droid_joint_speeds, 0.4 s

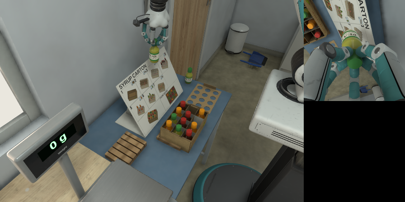R joints -9 21 90 -7 63 86, 641 67 417, 12 -9 -99, 28 -95 12, 19, tips 0 -18 146, 17 -6 146, 11 14 147, -10 14 146, -17 -5 146. Torso joints 794. Base. Camera 201 803 870, 38 -62 -69, -85 -53 1

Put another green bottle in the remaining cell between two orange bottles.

[-0.13, -0.51, 0.88, -0.03, -0.35, 0.15, 0.97, 0.000, 0.000, 0.000, 0.000, 0.000, 0.000, 0.000, 0.000, 0.000, 0.000, 0.000, 0.000, 0.000, 0.000, 0.000, 0.000, 0.000, 0.000, 0.000]
